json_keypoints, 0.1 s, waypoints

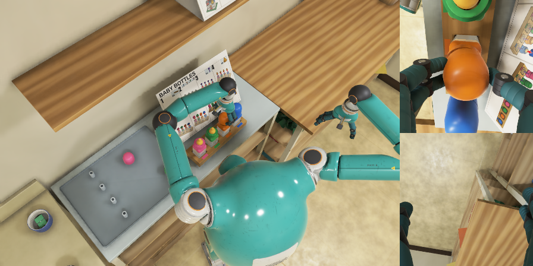R 149 -429 282, 1 0 -100, 75 66 0, 126, tips 0 -75 146, 12 74 147, -12 74 147. L 420 -59 153, -2 -2 -100, 91 42 -2, 42, tips 0 30 145, 12 -29 145, -12 -29 145. Base. Camera -305 346 1453, 46 -18 -87, -34 -94 2
{"right": {"points": [148.5, -428.5, 402.0, 94.4, -477.3, 281.9, 204.1, -380.7, 282.1], "thumb": [0.0, -74.9, 145.6], "index": [11.5, 73.6, 146.7], "middle": [-11.5, 73.6, 146.7]}, "left": {"points": [422.5, -56.7, 273.0, 448.4, -45.7, 152.4, 392.4, -71.5, 153.8], "thumb": [0.0, 30.0, 144.9], "index": [11.5, -28.8, 145.4], "middle": [-11.5, -28.8, 145.2]}, "base": [0.0, 0.0, 0.000]}

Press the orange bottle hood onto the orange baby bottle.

{"right": {"points": [150.8, -428.4, 401.2, 96.5, -477.2, 281.2, 206.1, -380.6, 281.2]}, "left": {"points": [422.6, -57.5, 259.0, 441.8, -48.7, 138.6, 398.9, -68.4, 139.5], "thumb": [0.0, -0.8, 133.1], "index": [11.5, -5.9, 139.4], "middle": [-11.5, -5.2, 138.7]}, "base": [0.0, 0.3, -0.001]}
